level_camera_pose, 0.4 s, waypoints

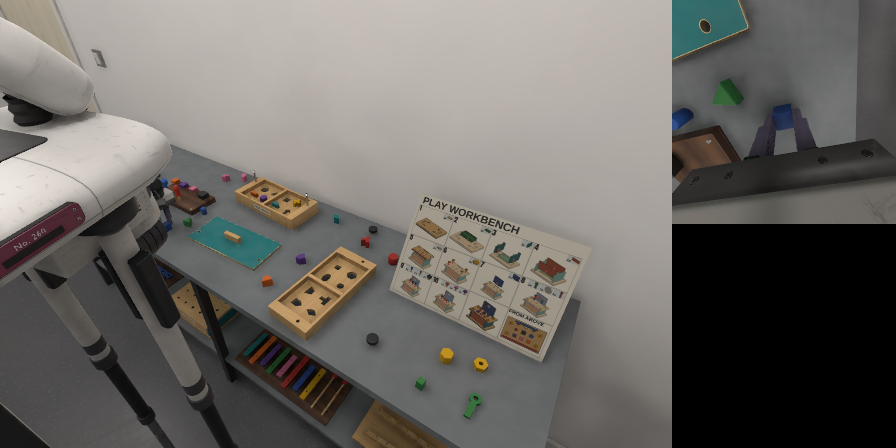R -646 802 1077, 0 100 0, -61 0 -80, 24. Base. Camera 1651, -2 61 80, 100 3 0
R339700519500600500439500420024 B500500500

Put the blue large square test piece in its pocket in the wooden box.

R339696519500600500439500420014
